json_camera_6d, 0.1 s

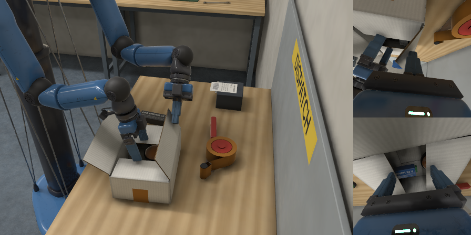R -119 96 1099, 24 80 55, 13 -59 80, 92. L -4 9 1122, -11 99 -12, 98 9 -15, 0. Base. Camera 837, 0 -81 -59
{"right": {"position": [-0.119, 0.096, 1.099], "rotation": [-0.962, 0.114, 0.247, 0.134, -0.590, 0.796], "gripper": 0.092}, "left": {"position": [-0.004, 0.009, 1.122], "rotation": [0.132, 0.130, 0.983, 0.985, 0.095, -0.145], "gripper": 0.000}, "base": [0.000, 0.000, 0.000]}

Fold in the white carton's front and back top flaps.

{"right": {"position": [-0.121, 0.089, 1.091], "rotation": [-0.961, 0.109, 0.254, 0.143, -0.590, 0.795], "gripper": 0.092}, "left": {"position": [-0.022, 0.020, 1.134], "rotation": [0.145, 0.125, 0.982, 0.980, 0.118, -0.160], "gripper": 0.000}, "base": [0.000, 0.000, 0.000]}
